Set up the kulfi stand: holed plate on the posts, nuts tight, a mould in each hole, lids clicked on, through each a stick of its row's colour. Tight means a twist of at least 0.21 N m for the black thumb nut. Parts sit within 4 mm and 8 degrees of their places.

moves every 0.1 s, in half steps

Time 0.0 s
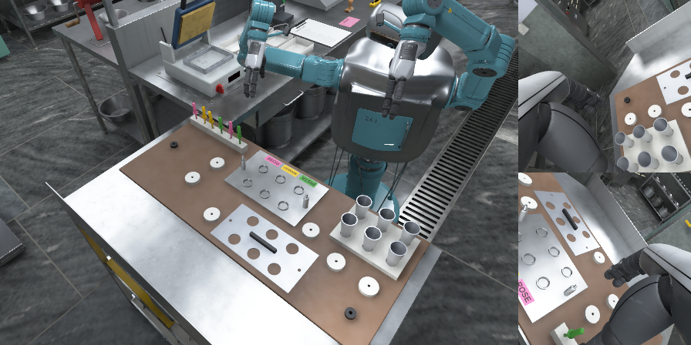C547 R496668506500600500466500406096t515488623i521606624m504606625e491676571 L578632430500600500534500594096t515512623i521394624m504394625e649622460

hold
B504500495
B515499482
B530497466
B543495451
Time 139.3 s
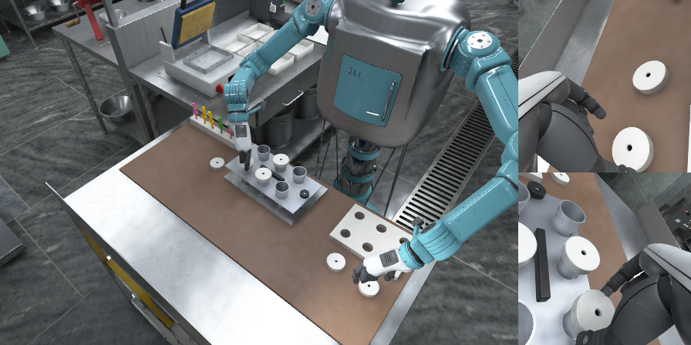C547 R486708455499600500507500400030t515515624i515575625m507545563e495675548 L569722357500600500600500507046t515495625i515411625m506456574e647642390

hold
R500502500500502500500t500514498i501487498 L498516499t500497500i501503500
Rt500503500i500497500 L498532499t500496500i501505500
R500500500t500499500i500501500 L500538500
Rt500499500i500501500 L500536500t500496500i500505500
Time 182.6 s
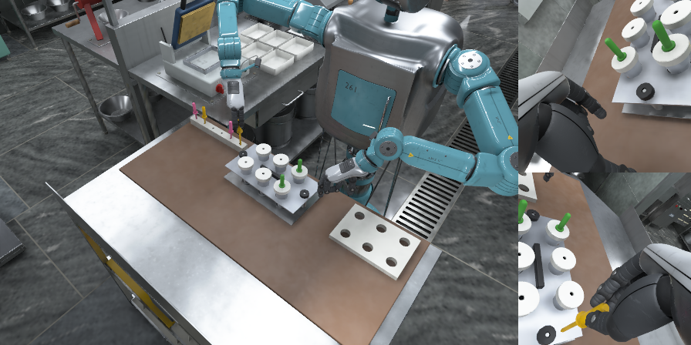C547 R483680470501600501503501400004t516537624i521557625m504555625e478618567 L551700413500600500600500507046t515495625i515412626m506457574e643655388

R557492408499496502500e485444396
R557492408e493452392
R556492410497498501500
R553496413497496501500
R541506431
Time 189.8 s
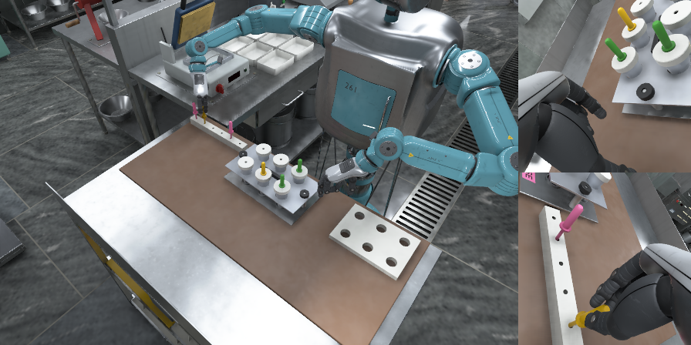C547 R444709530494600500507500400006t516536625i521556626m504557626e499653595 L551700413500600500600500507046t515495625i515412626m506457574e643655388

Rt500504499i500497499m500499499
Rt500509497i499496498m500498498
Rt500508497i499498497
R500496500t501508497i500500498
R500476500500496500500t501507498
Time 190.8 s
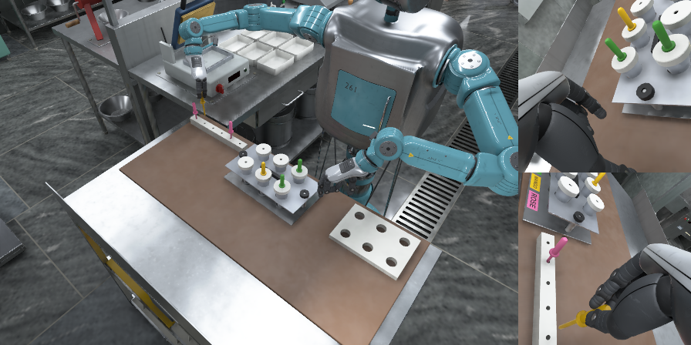C547 R446689528495600499520500402003t516538624i521555626m504557626e496650594 L551700413500600500600500507046t515495625i515412626m506457574e644655388

R551434450501476498500t500507497i499495498e482466491
R562458436501476498500i499496498m500496498e482468488
R571480427501480498500t500506498e481474485
R572492425499482497500t500507498
R574500425499482497500
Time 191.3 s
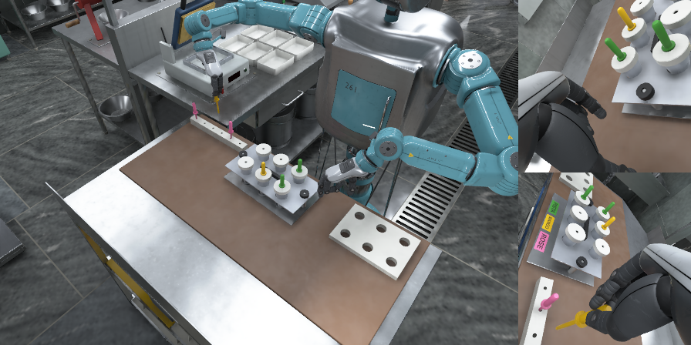C547 R462678512496600500539502408003t516537624i521554625m504557626e491642590 L551700413500600500600500507046t515495625i515412626m506457574e643655388

R574500425499482497500
R574502425499482497500
R574502422499482497500
R574502422499482497500
R573502424498484499500
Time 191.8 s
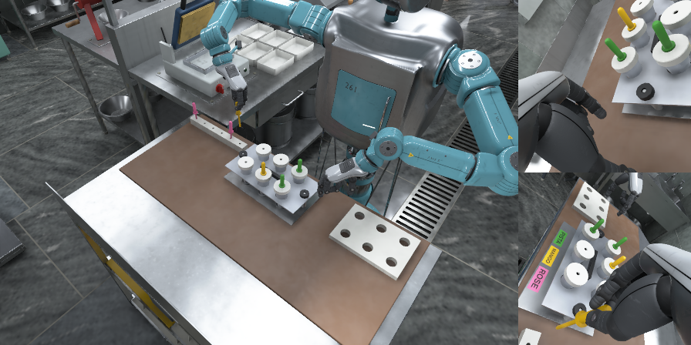C547 R482678491497600501554502416003t516538624i521554625m504557626e483627579 L551700413500600500600500507046t515495625i515412626m506457574e643655388

R573502424498484499500e471444425
R574500425499482497500
R574500422499482497500
R574500422498482499500
R574502422498482499500
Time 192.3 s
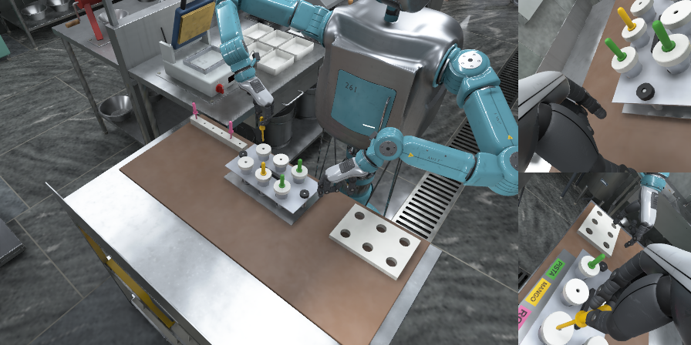C547 R502679471498600501567502426003t516538624i521554625m504557626e477612555 L551700413500600500600500507046t515495625i515412626m506457574e643655388

R569504426499484497500
R553512442498486496500
R536520461497488498500
R517516482
R504506493t499504499i500498500
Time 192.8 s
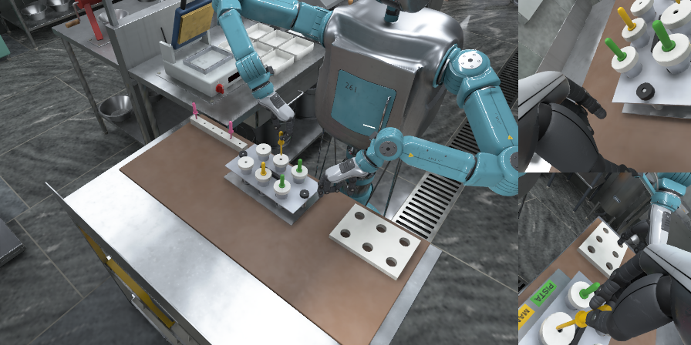C547 R515682459499600501575501434003t516538624i521554625m504557626e476609536 L551700413500600500600500507046t515495625i515412626m506457574e643655388

hold
R498500499i500498499
hold
R500500500496500502500
R501500503491500503500
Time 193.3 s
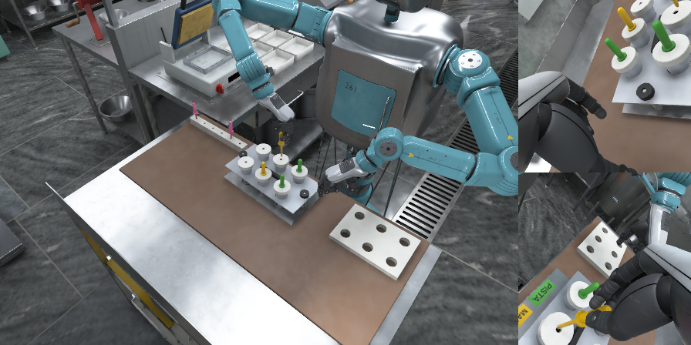C547 R514682458499600499575500434004t516537624i521554625m504557626e476609537 L551700413500600500600500507046t515495625i515412626m506457574e644655388

R502502504491500503500
R502502504491500503500
hold
R500502500
R500512500
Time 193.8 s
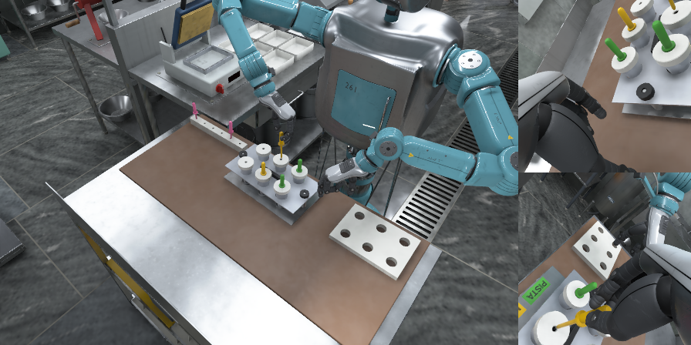C547 R515682459497600493575498434004t516537624i521555625m504557626e476610539 L551700413500600500600500507046t515495625i515412626m506457574e644655388

R500520500
R500516500
hold
hold
hold
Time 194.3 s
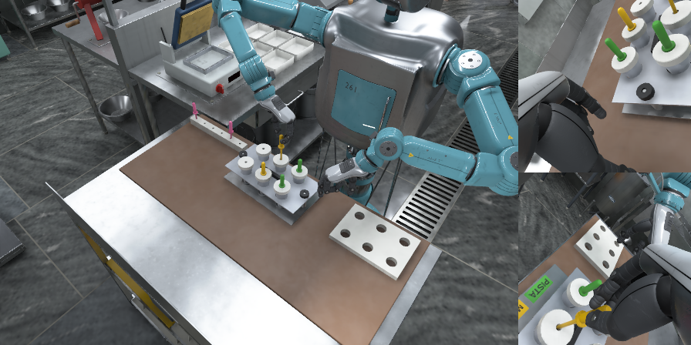C547 R515685459497600493575498434004t516537624i521555625m504557626e476611538 L551700413500600500600500507046t515495625i515412626m506457574e644655388

R500520500
R500542500
R500552500
R500552500
R502544501
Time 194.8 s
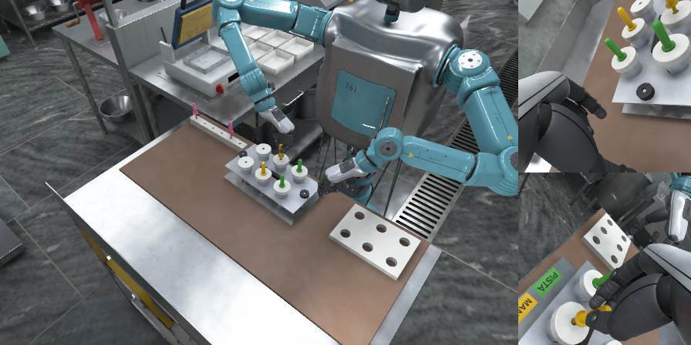C547 R515696459497600493575498434004t516537624i521555625m504557626e475614535 L551700413500600500600500507046t515495625i515412626m506457574e644655388

R500532500
R500516500
hold
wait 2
Rt499503499i500499500m500498499
R500500500500502500500t500499500i500499500m500499500
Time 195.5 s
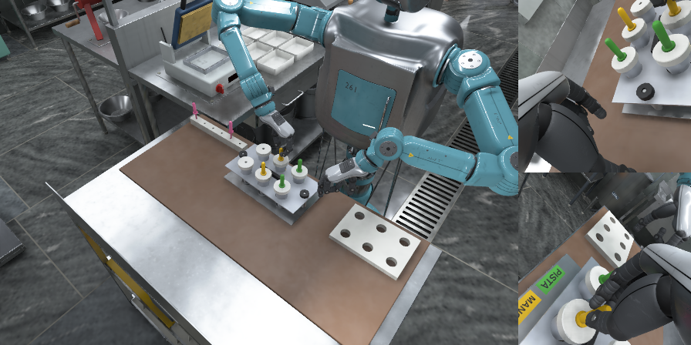C547 R515699459497600493575498434004t516537624i521555625m504557625e474616534 L551700413500600500600500507046t515495625i515412626m506457574e644655388

Ri500501500m500501500
R500500500t500498500i500502500m500502500
Rt500498500i500503500m500503500
R500496500500502500500t500497500i500503500m500503500
R500474500500506500500t500492500i500509500m500508500
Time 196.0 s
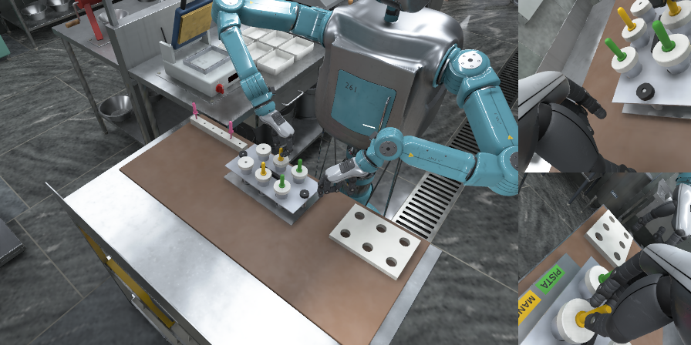C547 R515699459497600493574498433010t516534624i522557625m504560626e474615534 L551700413500600500600500507046t515495625i515412626m506457574e644655388

R498452503500512500500t500491500i500510500m500509500
R483440518503520499500i500509500
R467442535503526499500
R450470553503528499500
R438504567502526501500
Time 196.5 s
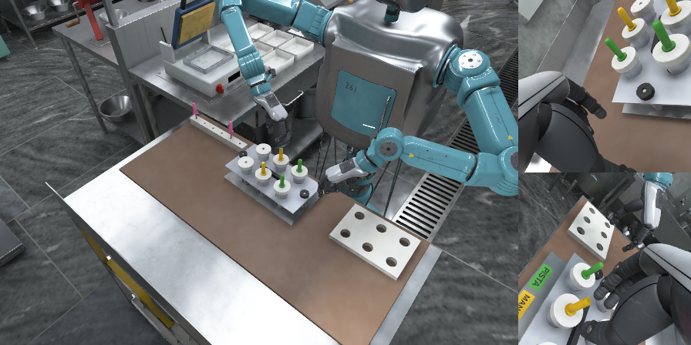C547 R508687466496600495560499420028t515525624i522568625m503569626e477608548 L551700413500600500600500506046t515495625i515412626m506457574e644655388

R434522574502524501500
R434524574503522499500
R432524573503522499500
R431524574502524501500
R431524574502524501500
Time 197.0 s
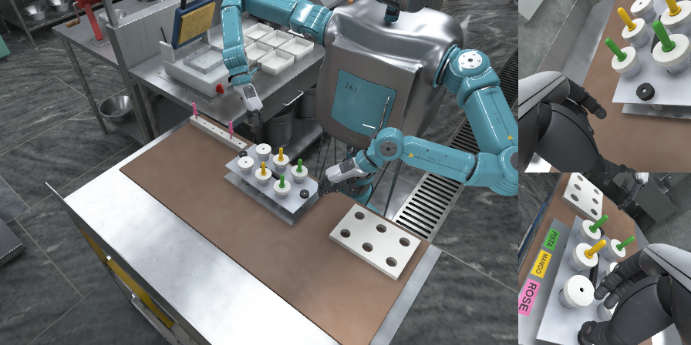C547 R490693485495600496542499409028t515525624i522568625m503569626e482624576 L551700413500600500600500507046t515495625i515412626m506457574e644655388

R432524573503522499500
R432524573504522501500e557632562
R434524569504522501500e557604545
R444522562503520502500e547566531
R459516547503514502500
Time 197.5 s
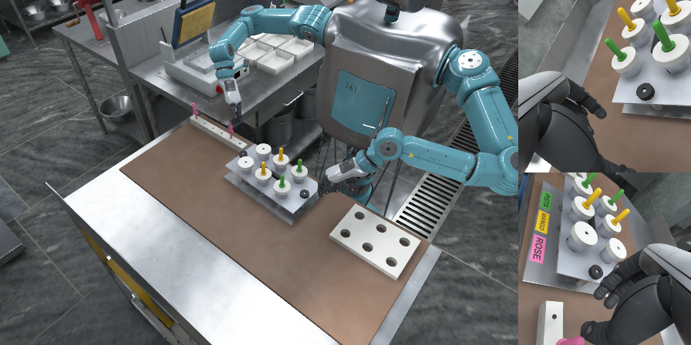C547 R474699503495600498523499403028t515525624i522568625m503569626e496653592 L551700413500600500600500507046t515495625i515412626m506457574e644655388

R475508527
R489502509502502501500
hold
hold
R502516501t500503500i500498500m501496499
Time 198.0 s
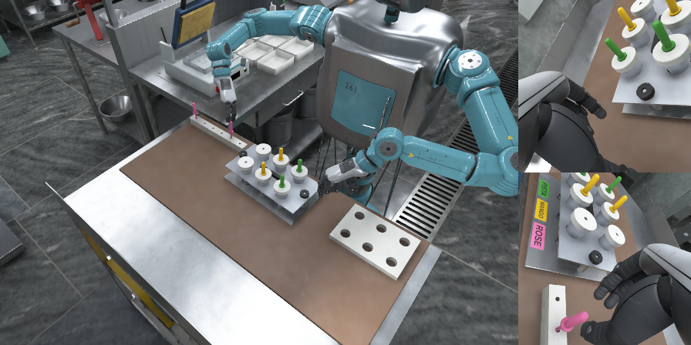C547 R471700507495600499520500402028t515525624i522568625m503569626e498655593 L551700413500600500600500507046t515495625i515412626m506457574e644655388

R502532501t500505500i500496500m501494499
R500538500t500505500
R500536500t500505500i500496500m500496500
R500528500t500504500i500496500m500496500
R500518500t499504500i500496500m500496500
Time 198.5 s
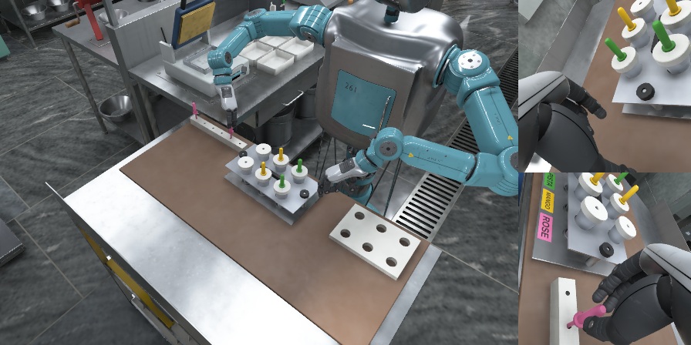C547 R471708507495600500520501402016t516532624i522563625m504562625e498657593 L551700413500600500600500507046t515495625i515412626m506457574e643655388

R500508500t499504500i500496500m500496500
Rt500504500i500496500m500496500
Rt500505500i500496500m500496500
Rt500505500i500495500m500496500
Rt500499500i500495500m500501500
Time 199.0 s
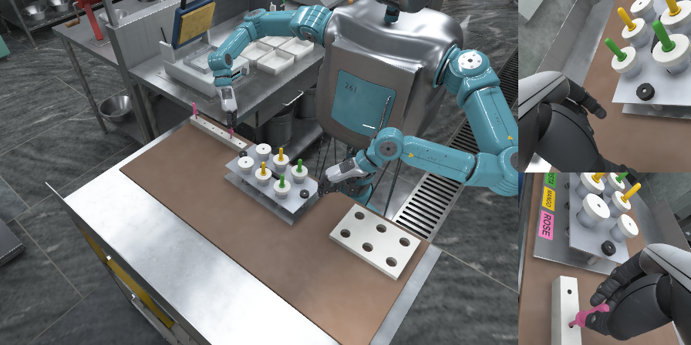C547 R471709507495600500520501402006t515536625i522558626m504557626e498657593 L551700413500600500600500507046t515495625i515412626m506457574e643655388

R500496500t500504498i499499499m500499499
R500472500500502500500t501508497i499498498m500498499
R501442498500504500500i499499499
R504416493501504498500t501506498i500497499
R505402482499504497500t500505499
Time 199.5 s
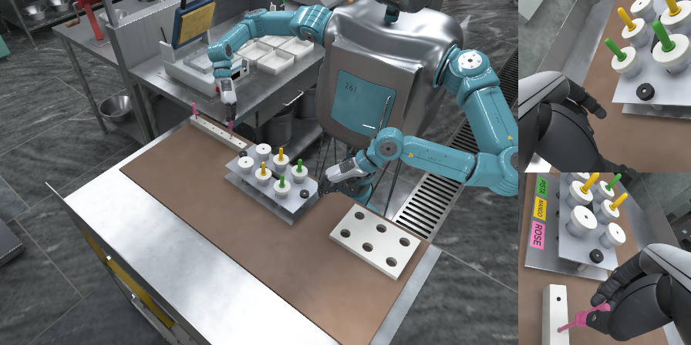C547 R471698506495600500518501402005t515538624i521558625m504557625e498656593 L551700413500600500600500507046t515495625i515412626m506457574e643655388

R512410453499506497500t500505499i500495499
R520428427502506497500t500506498
R526454407502506497500t500506498i499496499
R528474396499506497500t500507498e442348421
R531486393497506498500i499496498m500497498e457356399
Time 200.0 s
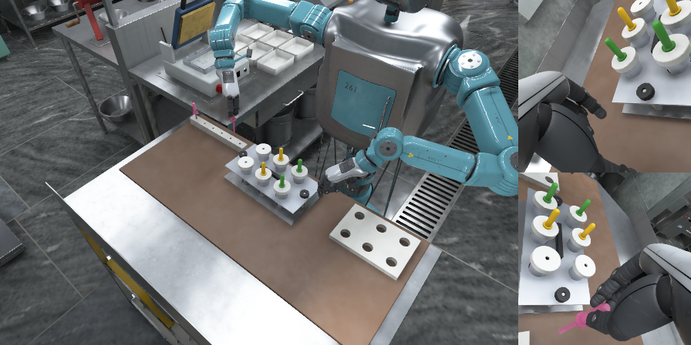C547 R477681487497600501512502401005t515537624i521557626m504557625e484627580 L551700413500600500600500507046t515495625i515412626m506457574e643655388

R533490390497506498500e467386384
R530488390498506499500
R532490394498504496500
R525502416498504496500
R517516442
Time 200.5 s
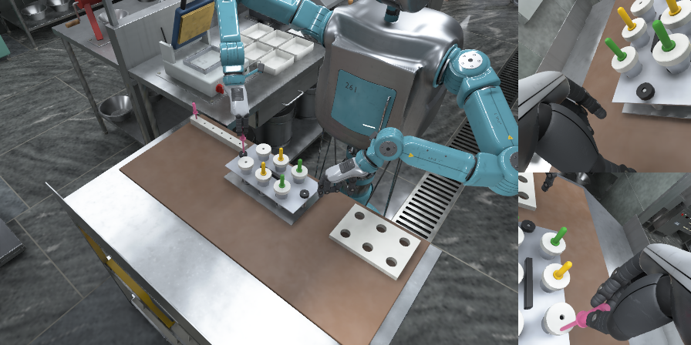C547 R485679460500600501508501400004t515537624i521557625m504557625e478605550 L551700413500600500600500507046t515495625i515412626m506457574e643655388

R508514469497502501500
hold
Rt500505499i500497499m500498500
hold
hold
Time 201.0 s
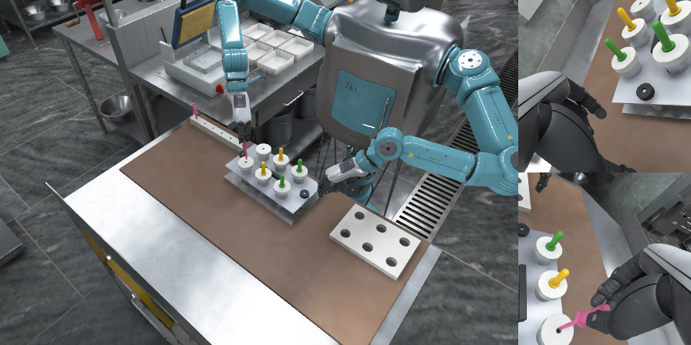C547 R486681456499600500507500400005t515537625i521557625m504557625e478604545 L551700413500600500600500506046t515495625i515412626m506457574e644655388

R498506499498500499500
R500512500496500499500
R499518502
R499522502
R500516500
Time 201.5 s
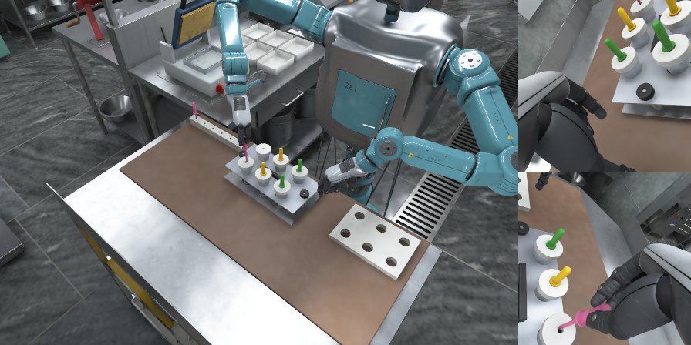C547 R486684456500600498507498400004t515537625i521557625m504557626e478605545 L551700413500600500600500507046t515495625i515412626m506457574e644655388

hold
Rt500506497m501497498
Rt500507497i500497499
hold
R500490500m500497499
R500480500
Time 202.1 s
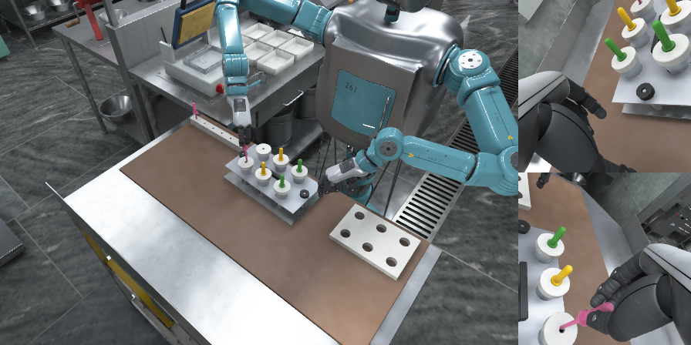C547 R486684456500600499507499400004t515538624i521556625m504557625e478605545 L551700413500600500600500507046t515495625i515412626m506457574e644655388

R500484500
hold
hold
hold
R500502500498500503500
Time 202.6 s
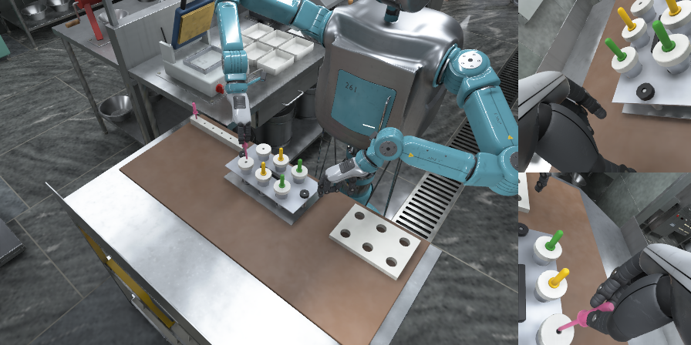C547 R486683456499600498507498400004t515538624i521556625m504557625e478604546 L551700413500600500600500507046t515495625i515412626m506457574e644655388

R500504500496500507500
R502506501496500507500
R502506501496500507500
hold
R502502501
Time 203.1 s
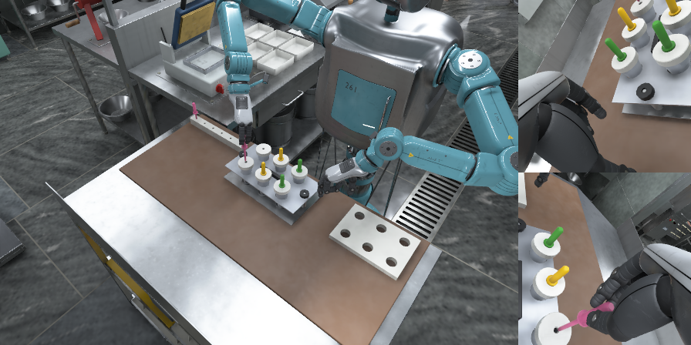C547 R486684456494600495507495400004t515538624i521556625m504557625e479603546 L551700413500600500600500507046t515495625i515412626m506457574e644655388

R499510502
R499518502
R500516500t499506498m500496498
hold
hold
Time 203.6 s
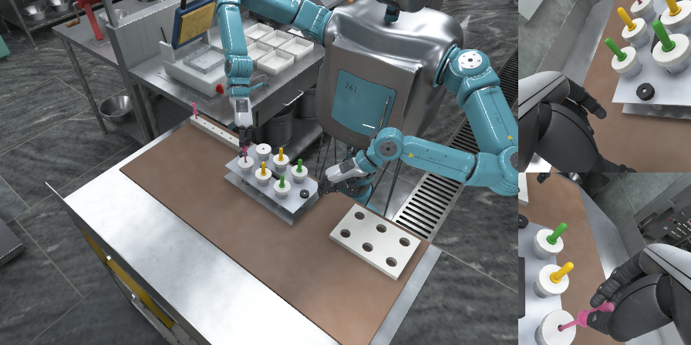C547 R486686456495600495507495400004t515538624i521556625m504557625e478604545 L551700413500600500600500507046t515495625i515412626m506457574e644655388

hold
R500520500498500499500
R500540500
R499552502
R498552499
